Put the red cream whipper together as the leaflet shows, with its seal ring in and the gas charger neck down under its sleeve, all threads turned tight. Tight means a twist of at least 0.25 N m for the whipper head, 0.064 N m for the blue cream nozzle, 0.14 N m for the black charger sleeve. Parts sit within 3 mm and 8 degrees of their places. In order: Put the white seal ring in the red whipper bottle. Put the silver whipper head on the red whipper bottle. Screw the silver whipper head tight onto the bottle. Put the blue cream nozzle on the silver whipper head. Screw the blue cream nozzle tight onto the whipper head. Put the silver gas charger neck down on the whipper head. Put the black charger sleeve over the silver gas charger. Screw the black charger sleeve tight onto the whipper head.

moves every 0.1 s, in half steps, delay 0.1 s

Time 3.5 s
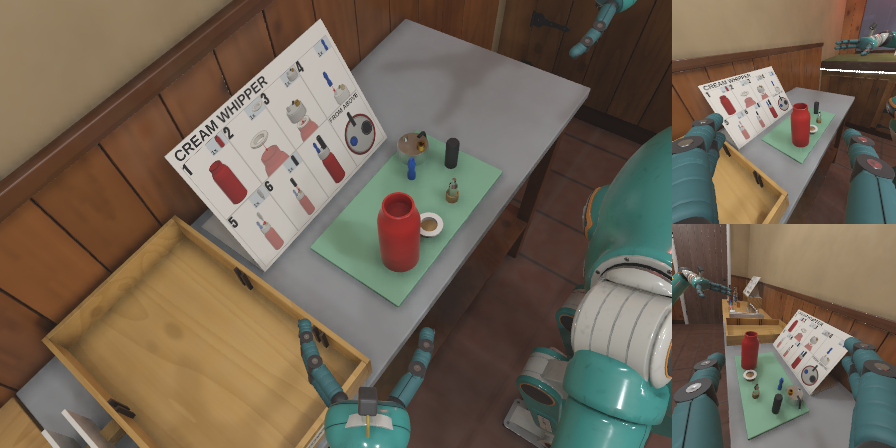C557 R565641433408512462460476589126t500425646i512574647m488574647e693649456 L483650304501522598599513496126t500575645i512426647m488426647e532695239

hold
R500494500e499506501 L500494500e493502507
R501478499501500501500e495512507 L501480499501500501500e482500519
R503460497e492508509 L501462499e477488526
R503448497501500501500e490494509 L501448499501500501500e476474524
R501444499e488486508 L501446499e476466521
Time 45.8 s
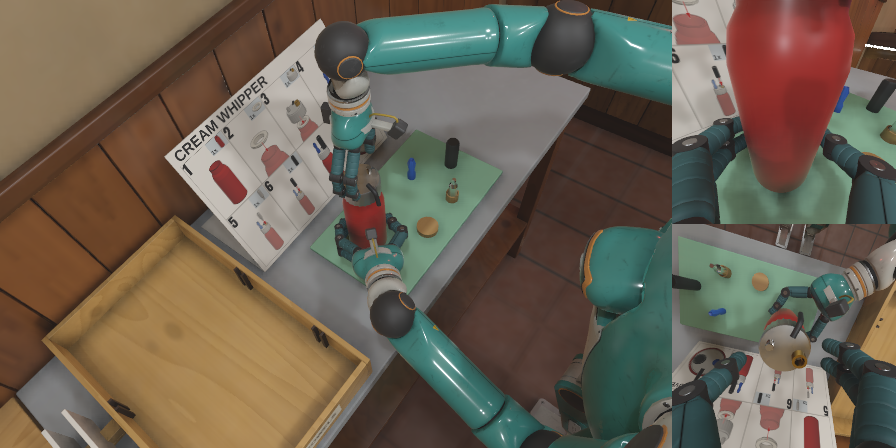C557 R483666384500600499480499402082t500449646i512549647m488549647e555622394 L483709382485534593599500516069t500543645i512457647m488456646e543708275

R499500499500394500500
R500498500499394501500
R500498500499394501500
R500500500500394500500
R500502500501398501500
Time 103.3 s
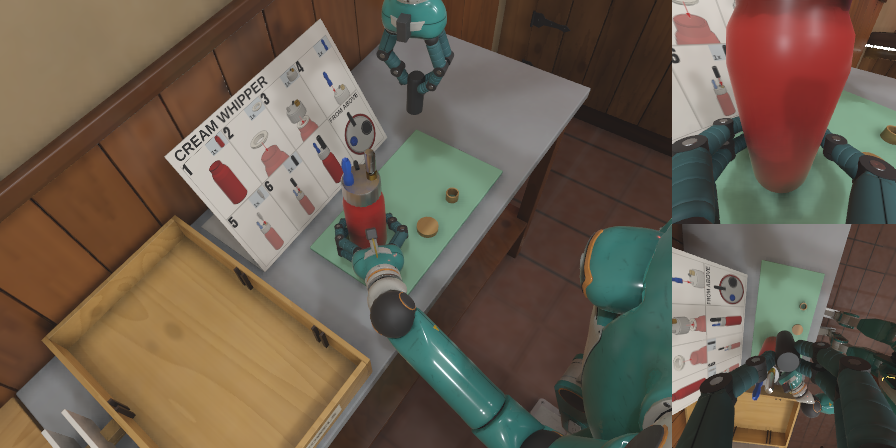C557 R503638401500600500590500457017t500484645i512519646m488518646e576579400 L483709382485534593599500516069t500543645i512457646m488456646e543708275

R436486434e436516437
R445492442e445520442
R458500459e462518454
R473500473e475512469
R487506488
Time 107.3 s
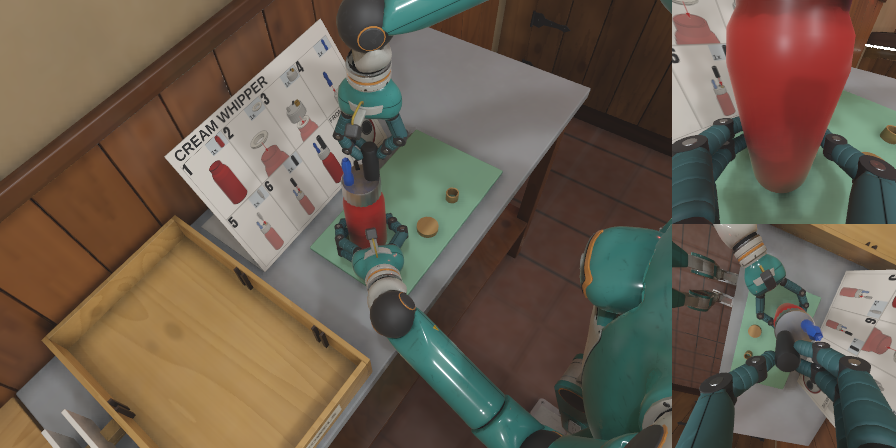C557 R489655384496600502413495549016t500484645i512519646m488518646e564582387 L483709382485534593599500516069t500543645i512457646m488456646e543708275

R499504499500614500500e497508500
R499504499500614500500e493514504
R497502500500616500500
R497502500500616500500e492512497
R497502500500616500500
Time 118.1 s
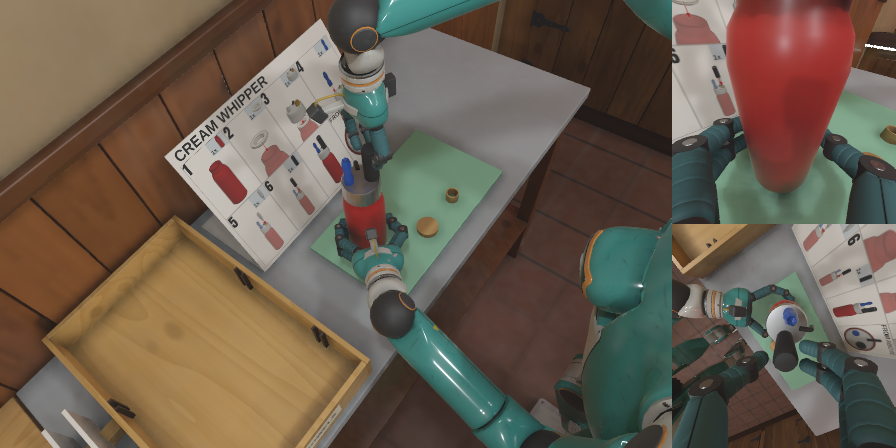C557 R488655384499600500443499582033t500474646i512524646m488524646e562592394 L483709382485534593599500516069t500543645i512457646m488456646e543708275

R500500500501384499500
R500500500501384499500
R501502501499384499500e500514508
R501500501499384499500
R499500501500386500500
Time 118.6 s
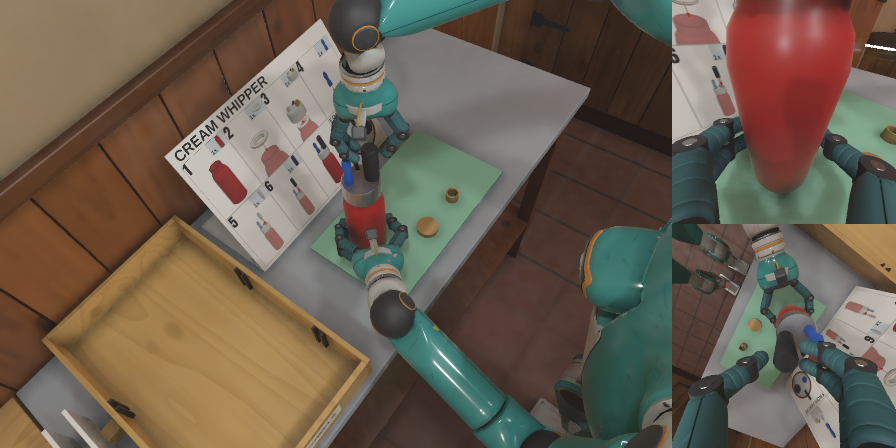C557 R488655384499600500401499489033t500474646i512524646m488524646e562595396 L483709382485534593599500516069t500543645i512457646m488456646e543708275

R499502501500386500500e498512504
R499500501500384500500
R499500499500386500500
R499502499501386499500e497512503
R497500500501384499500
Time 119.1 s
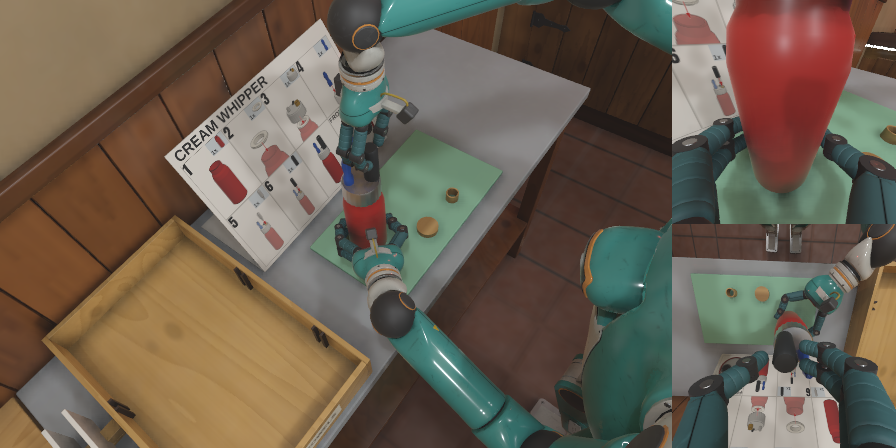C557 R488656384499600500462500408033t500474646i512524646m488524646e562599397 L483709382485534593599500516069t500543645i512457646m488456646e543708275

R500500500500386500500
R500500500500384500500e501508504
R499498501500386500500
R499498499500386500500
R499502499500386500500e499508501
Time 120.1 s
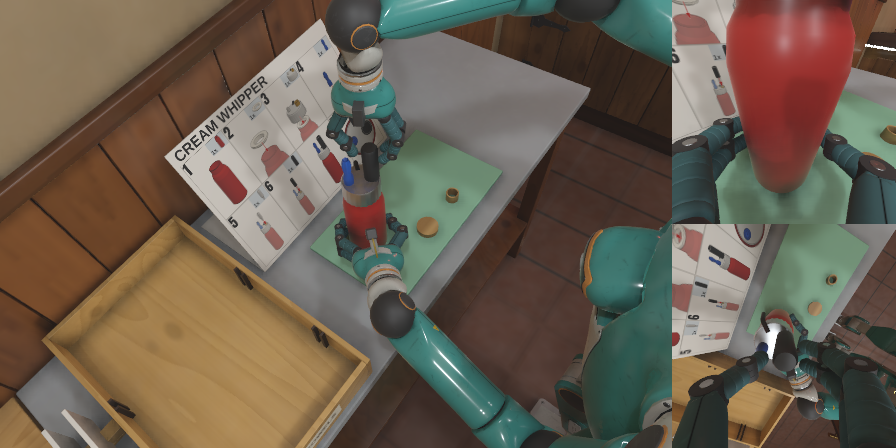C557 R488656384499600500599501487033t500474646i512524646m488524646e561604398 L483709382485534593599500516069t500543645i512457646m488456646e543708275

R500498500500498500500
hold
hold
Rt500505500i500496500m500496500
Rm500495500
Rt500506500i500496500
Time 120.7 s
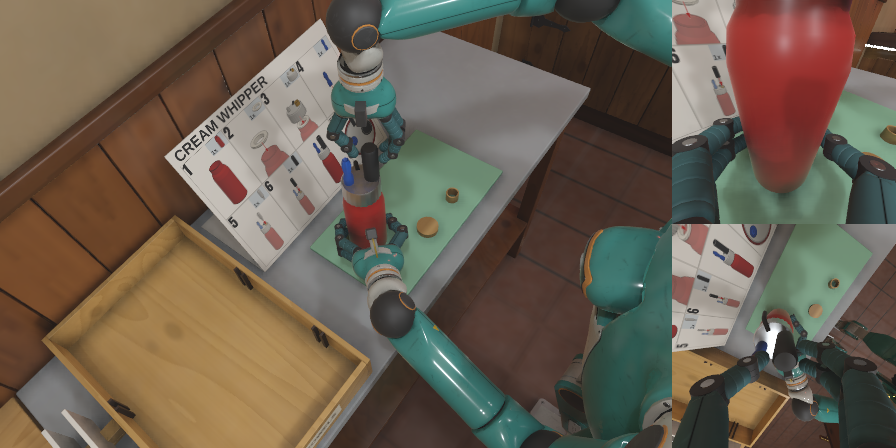C557 R488656384499600500599501488027t500478646i512522646m488522646e561604398 L483709382485534593599500516069t500543645i512457646m488456646e543708275

Rt500506500i500496500m500495500
Rt500506500i500496500m500495500
Rt500500499i500496500m500495500
Rt500502499i500499500m500499500
Rt500509496i500496498m500496498
Rt500516494i500491497m500492497
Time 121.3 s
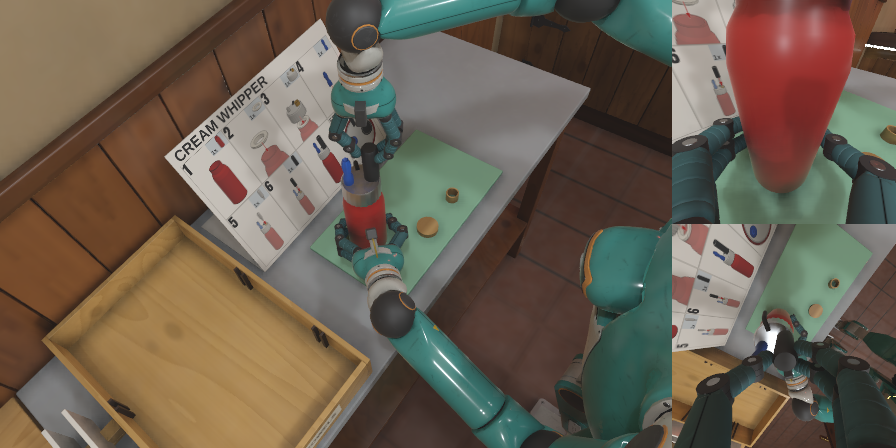C557 R488656384499600500599501488018t500482645i512518646m488517646e561604398 L483709382485534593599500516069t500543645i512457646m488456646e543708275

Rt500520492i500488495m500488495
R500500500500504500500t500518493i500487496
R500500500500526500500e501490499
R501500501500552500500
R501500501500580500500m500488496
R501500501500602500500
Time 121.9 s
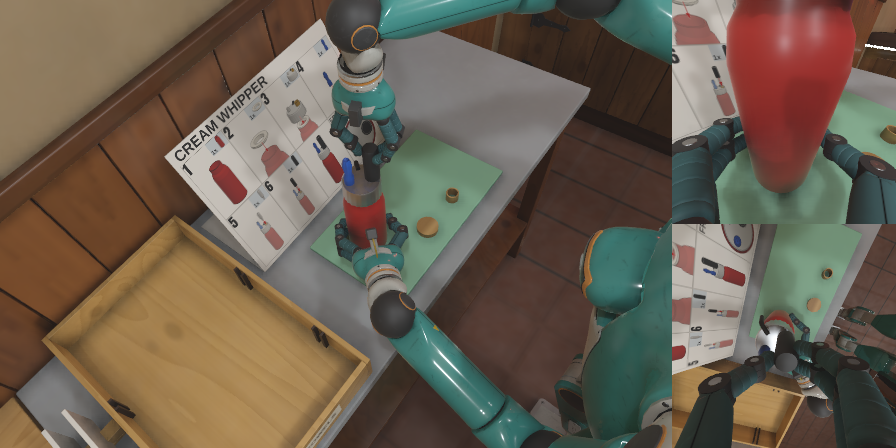C557 R488656384499600500589501454017t500483645i512518646m488517646e561603398 L483709382485534593599501516069t500543645i512457646m488456646e543708275

R500500500500612500500e502488496
R501500499500614500500
R501500499500614500500
R501500501500614500500e503488497
R501500501500614500500
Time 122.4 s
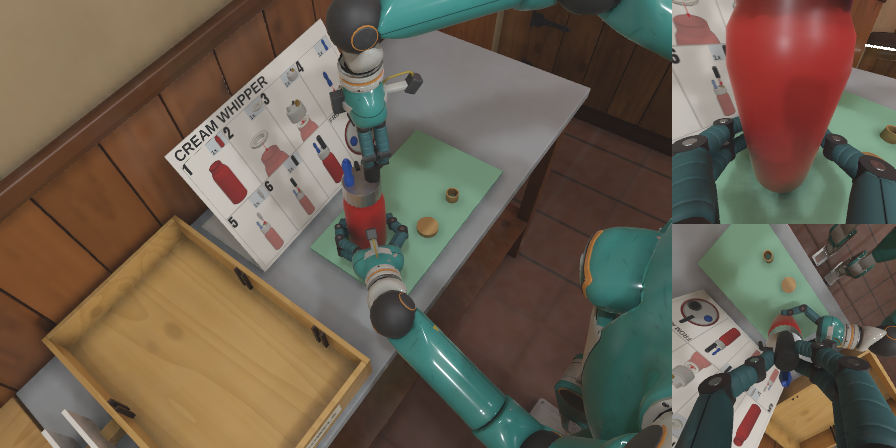C557 R488656384500600501504501400017t500483645i512518646m488517646e561600397 L483709382485534593599500516069t500543645i512457646m488456646e543708275

R501500499500614500500
R501500499500612500500e502488496
R501500499500614500500
R500500497501614501500
R499500499501614501500e502486493
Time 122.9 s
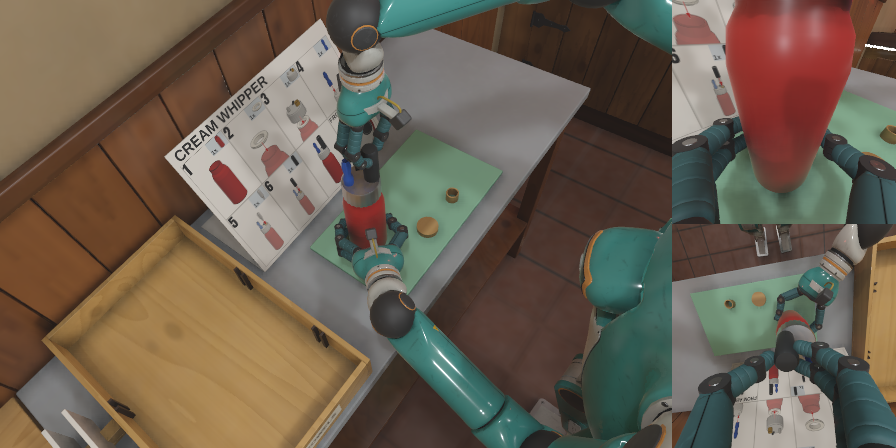C557 R488656384500600501415500448017t500483645i512518646m488517646e562598397 L483709382485534593599500516069t500543645i512457646m488456646e543708275

R500502500500614500500
R499502499499614501500e500484492
R499502499499614501500
R500502500500614500500
R500502500500614500500e499486490
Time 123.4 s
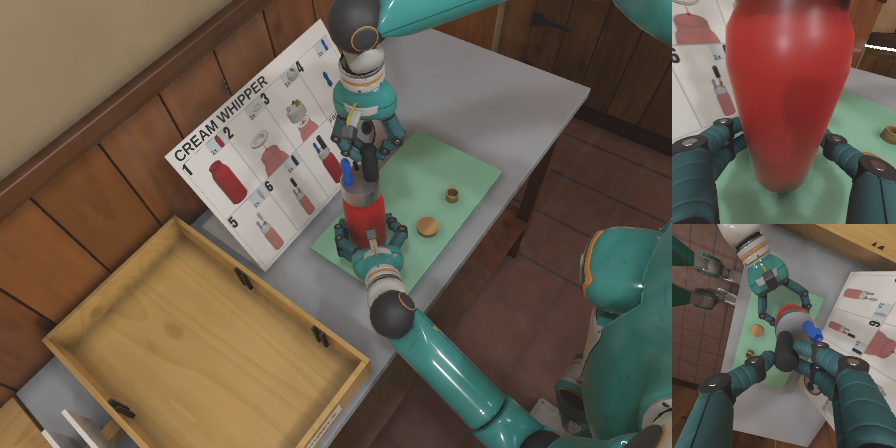C557 R488656384499600500412499548017t500483645i512518646m488517646e562594395 L483709382485534593599500516069t500543645i512457646m488456646e543708275

R499502499500616500500
R499502499500614500500
R500502500500612500500e499484487
R499502501500614500500
R499502501500614500500
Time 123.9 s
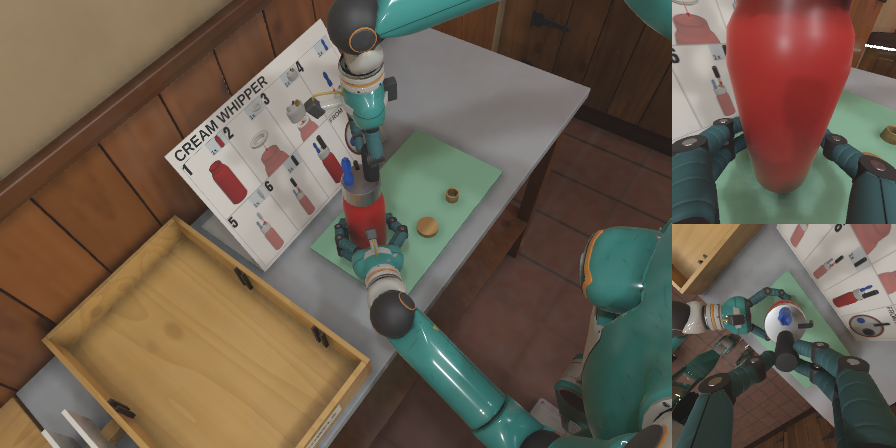C557 R488656384499600500500500600017t500483645i512518646m488517646e562590391 L483709382485534593599500516069t500543645i512457646m488456646e543708275

R500502503500614500500e499486487
R500502503500612500500
R499502501500598500500
R500502500500574500500
R501502501500542500500
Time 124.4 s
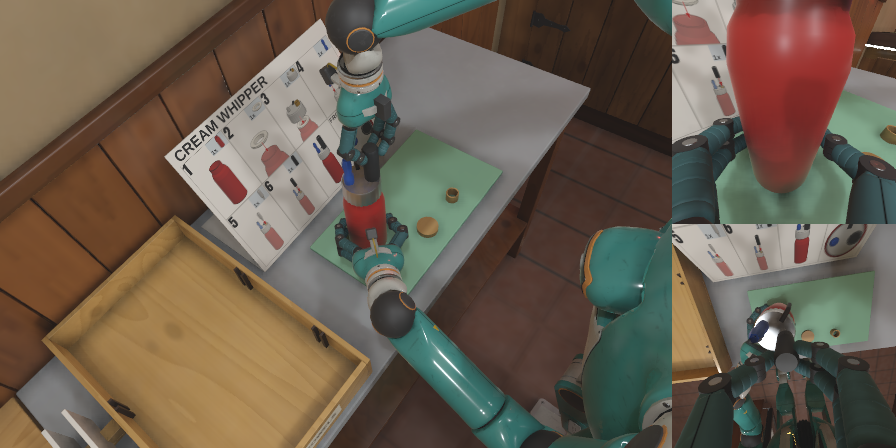C557 R487656384499600500579501561017t500483645i512518646m488517646e562587389 L483709382485534593599501516069t500543645i512457646m488456646e543708275

hold
R501502501501502499500
hold
hold
R500502503500504500500t500512496i500490497m500490497
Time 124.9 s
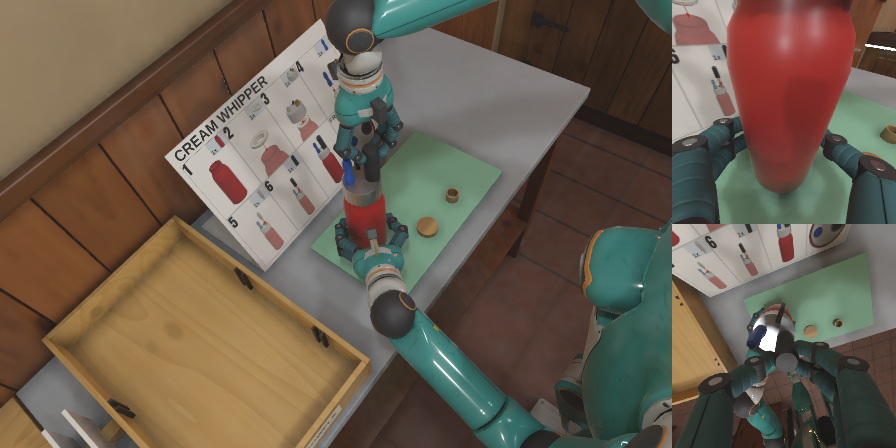C557 R488656384500600501583500555017t500483645i512518646m488517646e561587388 L483709382485534593599501516069t500543645i512457646m488456646e543708275

R501502501500508500500t500504499i500497499m500497499
R501502501500506500500t500499500i500501500m500501500
R501502501500498500500t500498500i500502500m500502500
R500502500500474500500t500497499i500504500m500503500e500500500
R500502500500448500500t500497499i500505500m500505500
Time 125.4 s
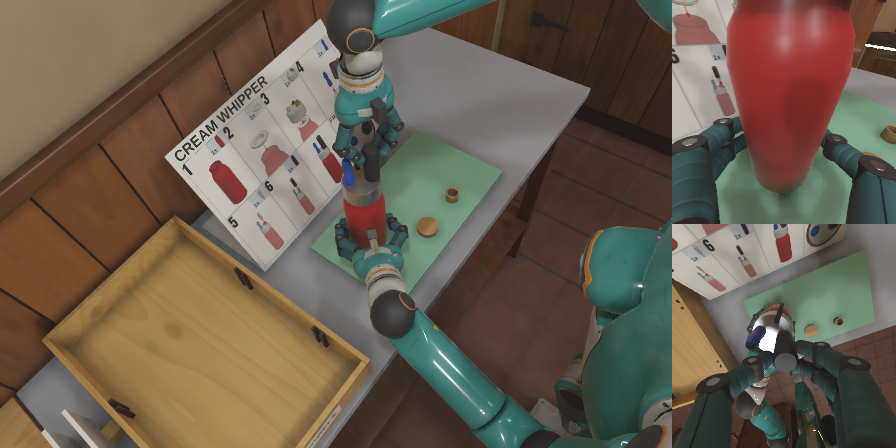C557 R488656384499600500582500558022t500480646i512520646m488519646e562587388 L483709382485534593599500516069t500543645i512457646m488456646e543708275

R500500500500418500500t500494500m500505500
R500498500500396500500m500504500e504510513
R501498499500386500500t500497500
R501500499500384500500
R500500500500384500500m500501500e499514511
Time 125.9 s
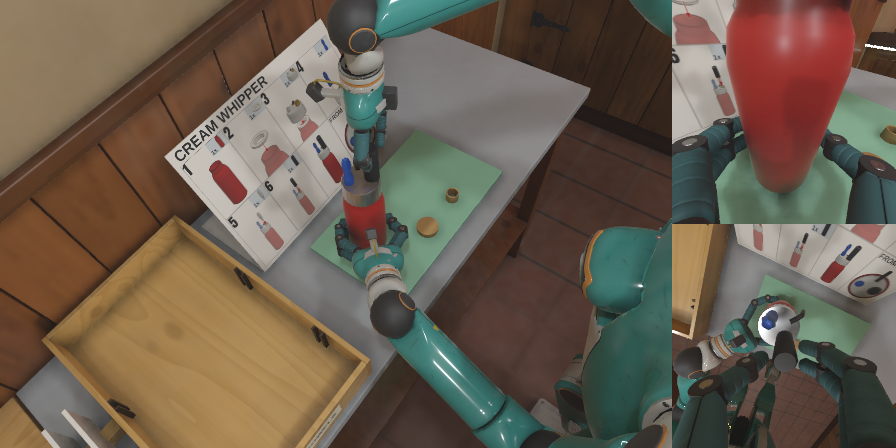C557 R488656384499600501503499600032t500474645i512524646m488524646e562590392 L483709382485534593599500516069t500543645i512457646m488456646e543708275

R500500500500384500500
R500500500500384500500
R501504501500386497500e498514507
R501500501501386499500
R500498500500384500500
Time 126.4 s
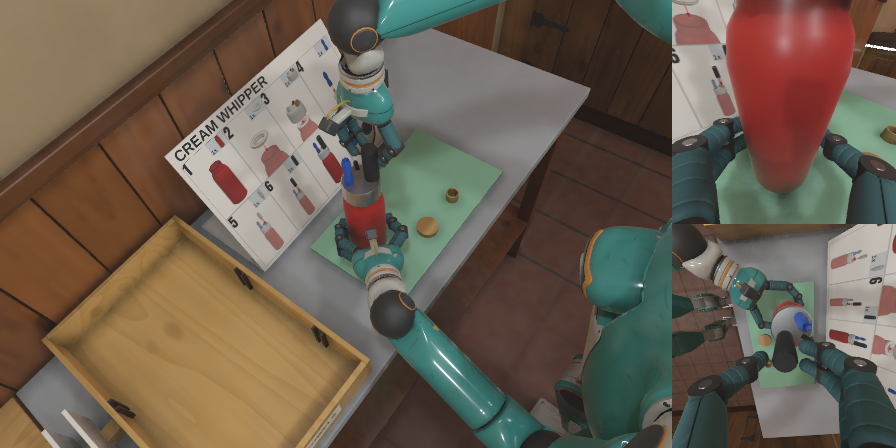C557 R488656384499600501414499550033t500474645i512524646m488524646e562594394 L483709382485534593599500516069t500543645i512457646m488456646e543708275

R501500501500384500500e500512508
R500500500500388500500
R500500500500404500500
R499502501499424499500
R499500501500456500500
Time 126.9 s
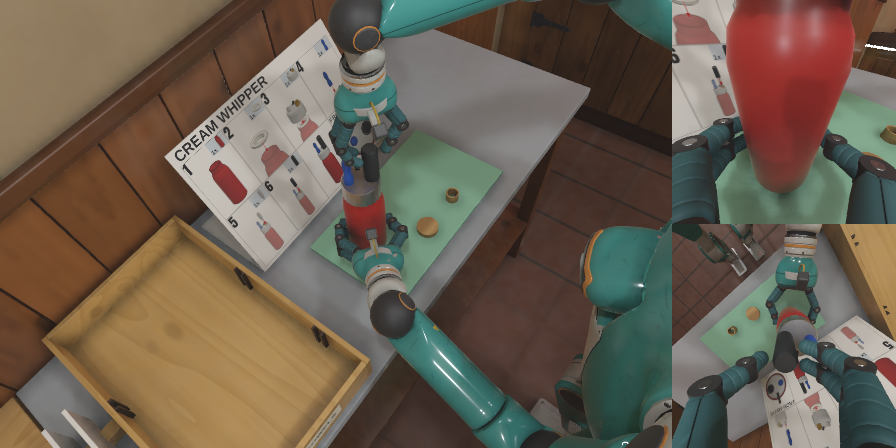C557 R488656384499600500408499461033t500474645i512524646m488524646e562597397 L483709382485534593599500516069t500543645i512457646m488456646e543708275

hold
hold
Rt500503500i500496500m500496500
Rt500504500i500495500m500495500
hold
Rt500504500i500495500m500495500
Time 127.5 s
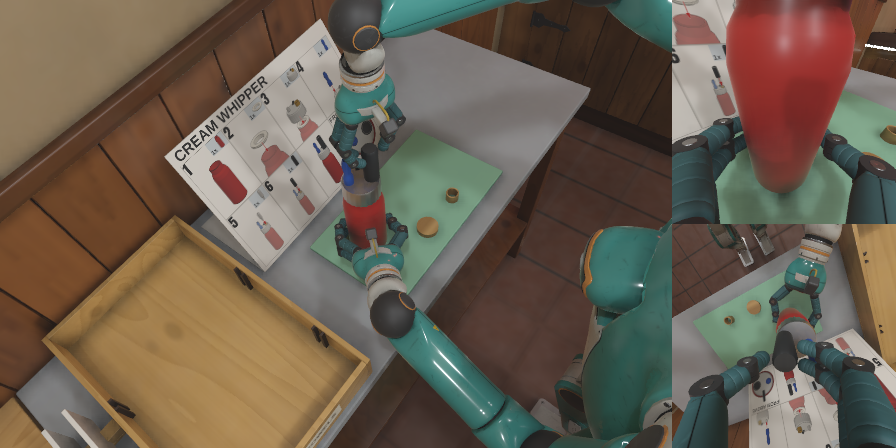C557 R488656384499600500411499455026t500477645i512521646m488521646e562598397 L483709382485534593599500516069t500543645i512457646m488456646e543708275

Rt500504500i500495500m500495500
Rt500504500m500495500
Rt500499500i500501500m500495500
Rt500504499i500497499m500497499
Rt500511496i500491497m500492497
Rt500514495i500489496m500491496
R500500500500504500500
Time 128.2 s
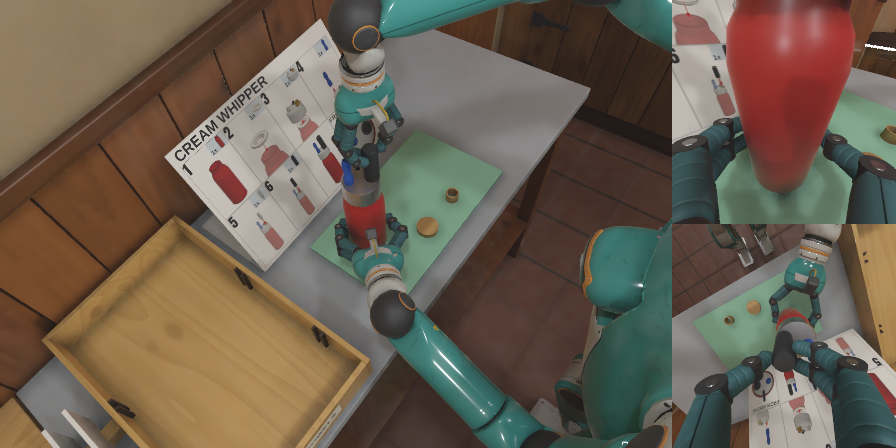C557 R488656384499600500411499455018t500481645i512516646m488516647e562598397 L483709382485534593599500516069t500543645i512457646m488456646e543708275

R500500500500524500500t500514495i500490496m500490496e499490496
R501500499500550500500
R501500499500576500500i500489496m500489496
R500500500500592500500
R500500500500600500500t500515494e499486490
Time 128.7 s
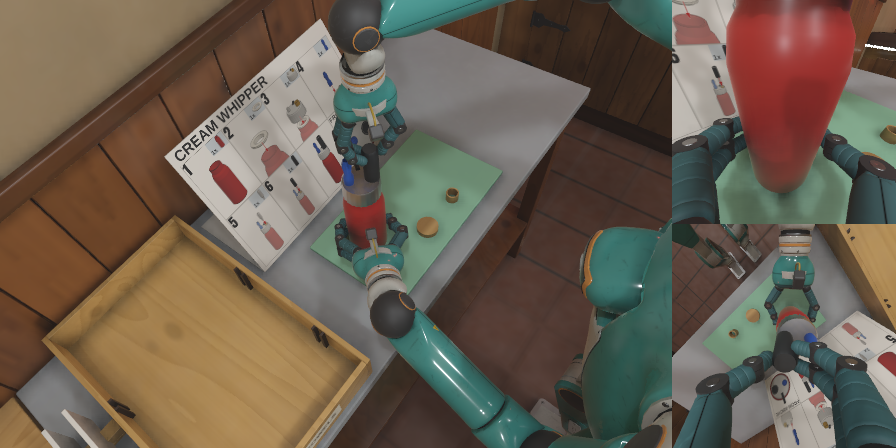C557 R488656384499600501400499496017t500482645i512516646m488516646e562596396 L483709382485534593599500516069t500543645i512457646m488456646e543708275

R500500500500602500500m500488496
R500500500500602500500i500488496
R500500500500604500500t500516494e499486490
R500500500500604500500
R500500500500600500500t500518492i500486495m500486494
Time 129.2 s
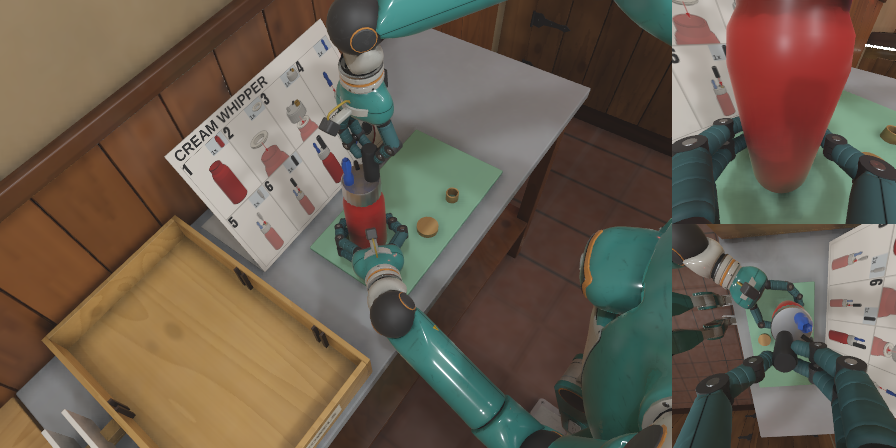C557 R488656384500600501439499579017t500482645i512516646m488516646e562592393 L483709382485534593599500516069t500543645i512457646m488456646e543708275

R500500500500594500500e500490492
R500502500500586500500
R500500500500574500500
R500500500500566500500e500490492
R500500500500558500500
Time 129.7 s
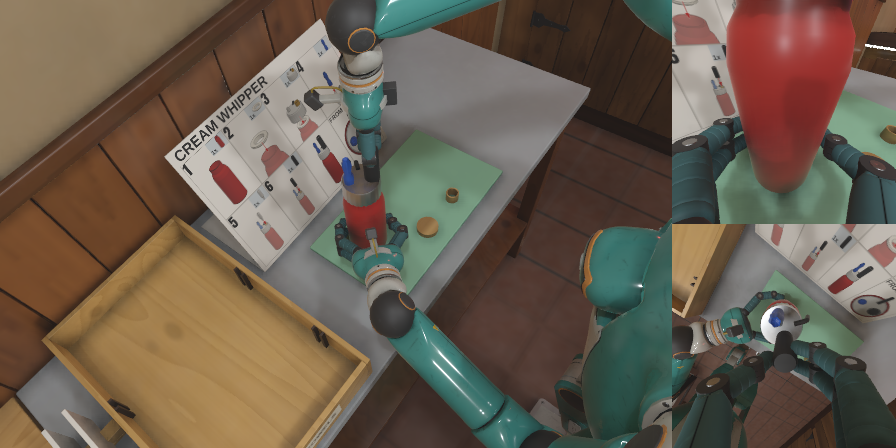C557 R488656384500600500513500599016t500482645i512515646m488516646e562590391 L483709382485534593599500516069t500543645i512457646m488456646e542708275

R501502501500550500500
R501502501500542500500
R501500501500536500500
R500500500500520500500i500490496m500484494 L499500499499498499500
R500500500500508500500
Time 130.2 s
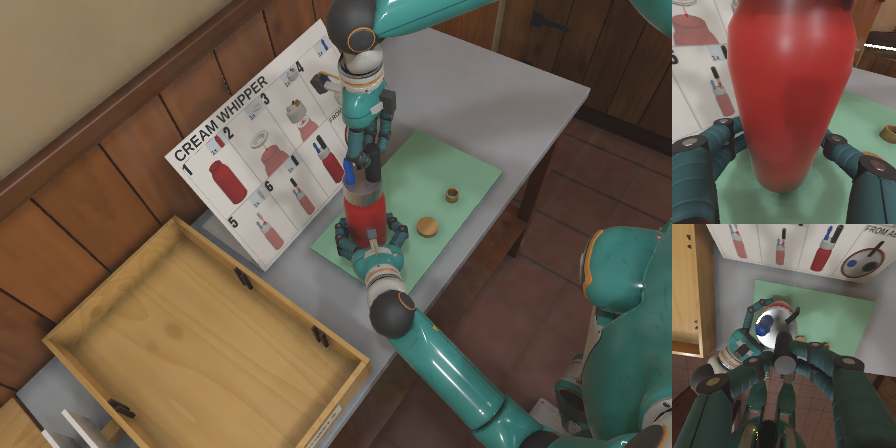C557 R488656384500600500550500586015t500482645i512513645m488517646e562589390 L484709382485534593599501515069t500543645i512457646m488456646e542708275

hold
hold
R500500500500492500500t500514495i500494498m500487496 Lt500476497i500519497m500519498
R500500500500486500500t500505499i500498500m500496499 Lt500492500i500507500m500507500
R501500499500484500500t500499500i500501500m500501500e500496497 Lt500501500i500499500m500499500
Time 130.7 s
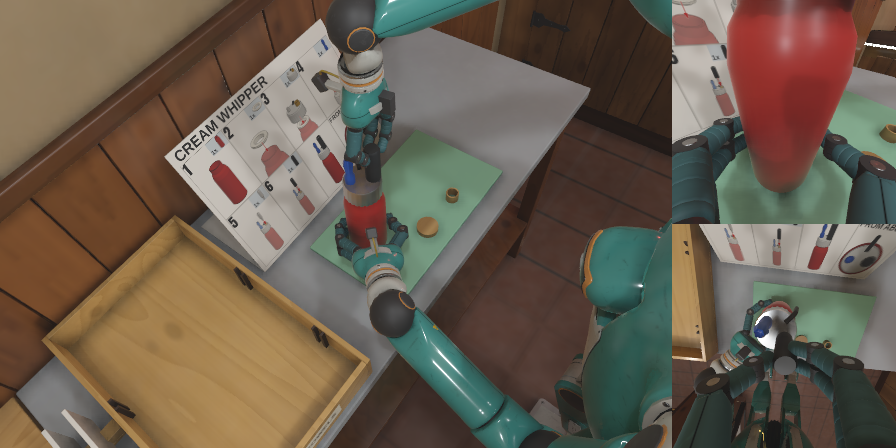C557 R488656384500600500548500588016t500482645i512513646m488517646e562589391 L483709382485535593599501515069t500543645i512457646m488456646e542708275

R501500499500484500500t500498500i500502500m500502500 Lt500501500i500498500m500498500
R500488500500488500500t500497500i500503500m500503500 Lt500502500i500496500m500496500
R503476503501496501500t500496500i500504500m500504500 L500500500t500503500i500496500m500496500
R516464512502500509500t500487500i500516500m500512500 L502494490t500512500i500489500m500489500
R534466526503500516500t500479499i500526499m500517500 L506488476t500516499i500486500m500486500
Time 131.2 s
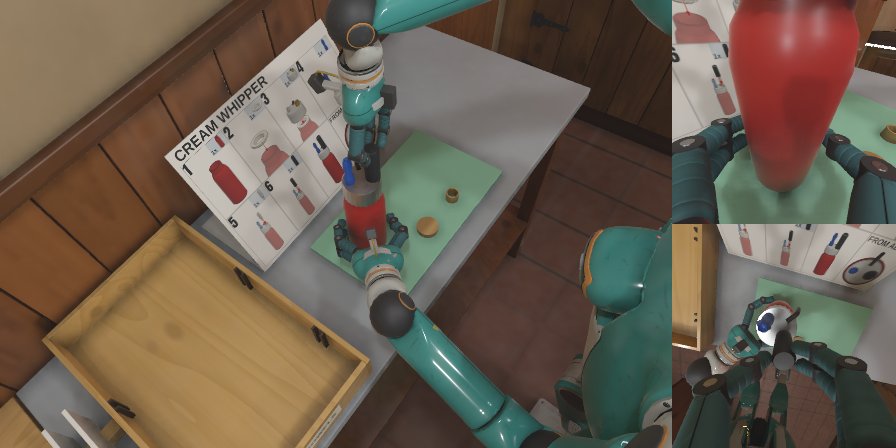C557 R488652384499600501539500592026t500476646i512517646m488522647e565585392 L483709381485535593599500516078t500548646i512453647m488452646e543708274

R552476540506500527500i500519500 L509484459t500512500i500488500m500489500
R563492546507500534500t500493500e610442566 L510480448e517508468
R568500549508500539500i500502501 L511476437t500501500
R572508554508500542500t500503501m500502500 L514470423
R570510548506500537500t500502500 L514468420
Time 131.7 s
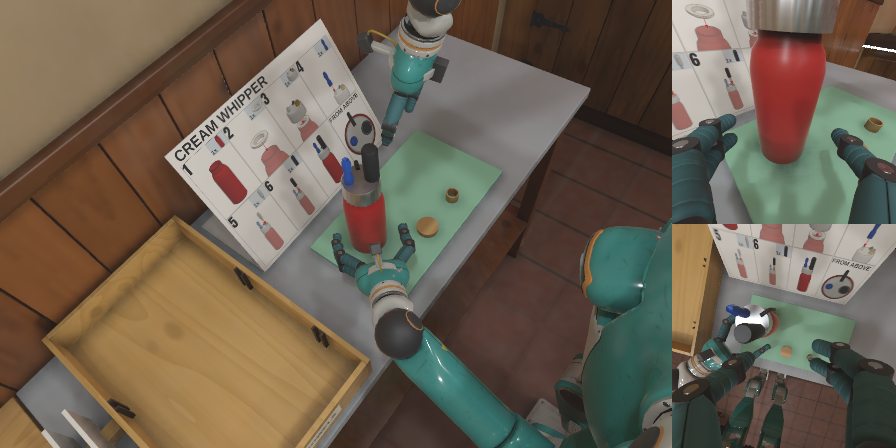C557 R503649396470595508539505592061t500460645i512539647m488537647e594572408 L486703368485535592599500516105t500561646i512440647m488440647e547710264

R562512539504500526500t500501500 L512472430e515502454
R545508529502498514500 L509478447
R531506523 L505486463
R518504514500500500500 L503492479
hold
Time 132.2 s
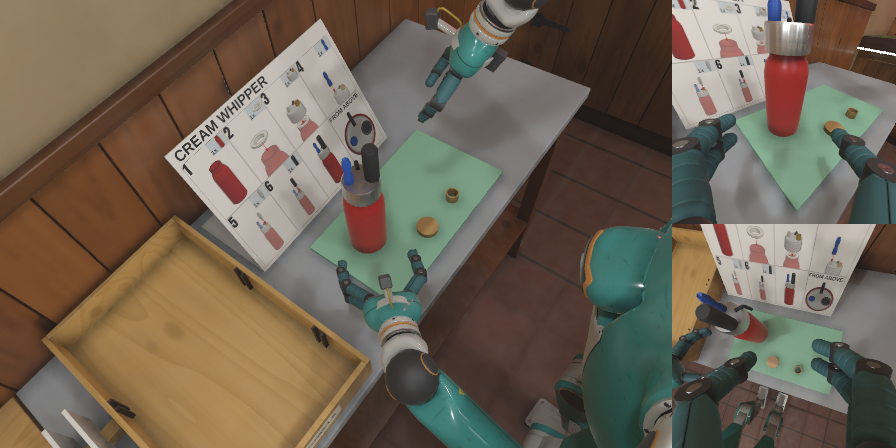C557 R515651405454588510537509593060t500461646i512538647m488538647e611573415 L488697353485535593599500516105t500561645i512440647m488439647e549710255

hold
hold
hold
hold
hold
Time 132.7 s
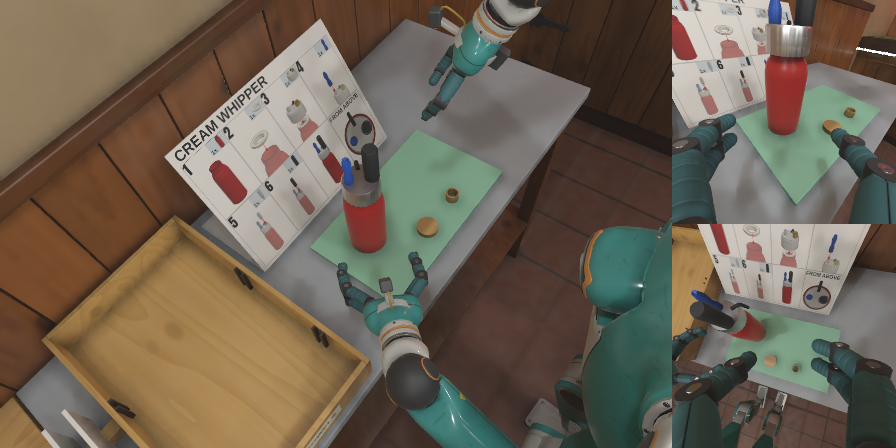C557 R516651405454588510537508593060t500461646i512538647m488538647e610573414 L488697352485535593599500516105t500561645i512440647m488439647e549710255

hold
hold
hold
hold
